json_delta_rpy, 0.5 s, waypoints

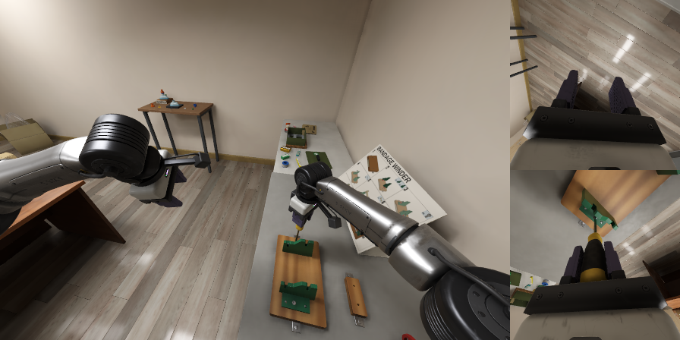R 621 75 192, 0 0 -100, -93 36 0, 31. L 405 352 369, 39 13 -91, -78 -48 -40, 52. Base. Head 29 37. Camera 237 42 654, 70 38 -60, 48 -88 0

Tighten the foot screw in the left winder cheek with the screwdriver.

{"right": {"position": {"x": -1.0, "y": 0.0, "z": 4.5}, "rotation": {"roll": 0.0, "pitch": 0.0, "yaw": 29.7}, "grip": 0.00}, "left": {"position": {"x": -0.6, "y": 0.1, "z": -0.2}}, "base": {"forward": 0.0, "left": -0.1, "turn_left": 0.0}}
